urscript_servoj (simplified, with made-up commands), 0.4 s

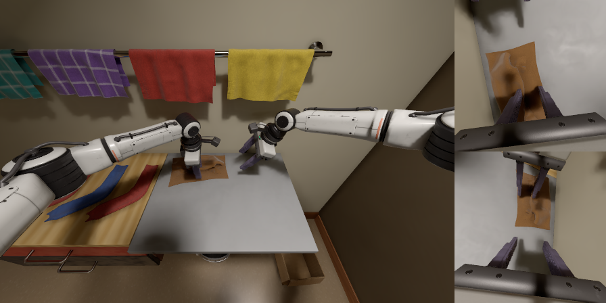R joints 94 28 -112 75 110 -43 -55, 611 -66 845, 25 44 -87, 96 1 28, 69. L joints 76 21 -85 71 70 -81 -36, 589 125 795, 16 2 -99, -98 -7 -16, 45. Torso joints 323. Base. Head 0 42. Camera 153 0 1298, 74 0 -67, 0 -100 0
right: servoj([1.6448, 0.4815, -1.9561, 1.3103, 1.9285, -0.7508, -0.9620])
right: rq_move(118)
left: servoj([1.3242, 0.3696, -1.4770, 1.2330, 1.2175, -1.4063, -0.6248])
left: rq_move(165)
set_torso([0.323])
set_base([0.000, 0.000, 0.0000])
set_head([0.0016, 0.7329])

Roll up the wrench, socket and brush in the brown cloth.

left: servoj([1.3258, 0.3600, -1.4649, 1.2030, 1.2503, -1.4306, -0.6423])
left: rq_move(229)
set_base([0.000, 0.000, -0.0002])
